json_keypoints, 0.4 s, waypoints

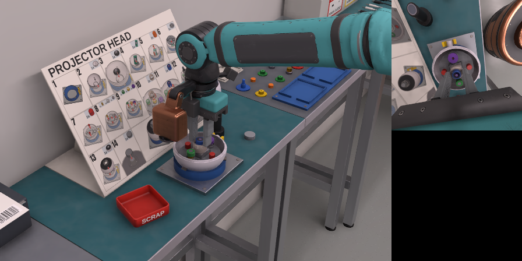R 653 51 87, 0 0 -100, -99 -11 0, 28. Camera -72 837 803, 57 -61 -55, -73 -69 1
{"arm": {"points": [652.5, 51.2, 207.1, 676.2, 53.8, 87.1, 628.8, 48.5, 87.1]}}

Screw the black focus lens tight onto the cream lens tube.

{"arm": {"points": [652.4, 51.3, 210.7, 679.9, 54.3, 90.9, 626.6, 48.3, 90.5]}}
